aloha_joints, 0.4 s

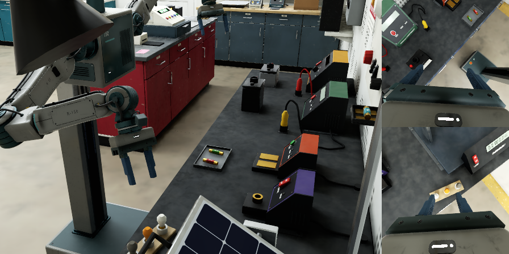R joints 14 69 103 53 -90 -138, 539 -620 1074, 35 -27 -90, -53 -84 4, 52. L joints 13 113 124 -58 63 -24, 442 387 1263, 32 -30 -90, -79 -61 -8, 110. Torso joints 795. Camera 940 -1378 1611, -30 86 -42, 94 33 0
[0.219, 1.967, 2.160, -1.017, 1.103, -0.422, 1.00, 0.237, 1.207, 1.803, 0.922, -1.578, -2.416, 0.48, 0.795]

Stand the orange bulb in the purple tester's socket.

[0.220, 1.966, 2.160, -1.019, 1.104, -0.421, 1.00, 0.168, 1.072, 1.710, 0.816, -1.532, -2.384, 0.48, 0.795]
